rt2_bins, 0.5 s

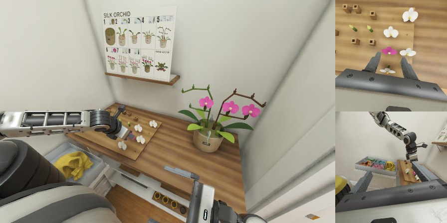R 201 125 179, -24 97 2, 88 21 42, 110. L 336 443 104, 50 20 -84, 7 -98 -20, 56. Base. Head 33 35. Camera 113 49 522, 68 45 -57, 55 -83 0

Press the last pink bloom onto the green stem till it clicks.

0 128 128 128 128 128 128 0 130 134 114 128 127 128 125 128 128 128 128 128
